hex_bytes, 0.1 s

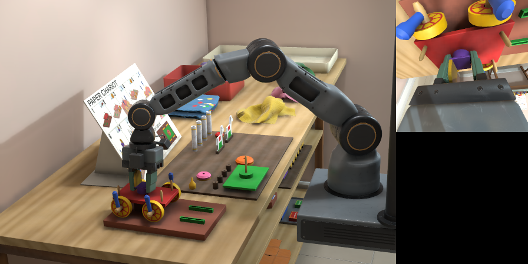R -180 724 1567, -6 99 -16, 93 0 -36, 35. Base. Camera 815, -2 35 94, 100 5 0

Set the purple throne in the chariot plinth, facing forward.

8027FF808800800800AA4800800800
